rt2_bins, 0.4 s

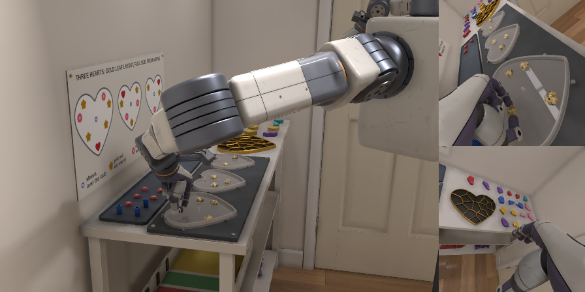R 472 -409 295, 0 0 -100, 100 0 0, 96, tips 15 -12 123, 21 106 124, 4 106 125, -13 107 122, -28 104 102. L 435 341 12, 0 0 -100, -53 85 0, 6, tips 17 -31 106, 18 -62 108, 6 -43 70, -10 -41 62, -22 -40 56. Base. Camera -324 968 456, 68 -68 -27, -70 -71 0

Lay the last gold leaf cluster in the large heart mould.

0 128 128 128 128 128 128 0 128 128 128 128 128 128 128 128 128 128 128 128 128 128 128 128 128 120 128 128 128 243 128 128 128 128 128 128 128 128 128 128 128 128 128 128 128 128 128 128
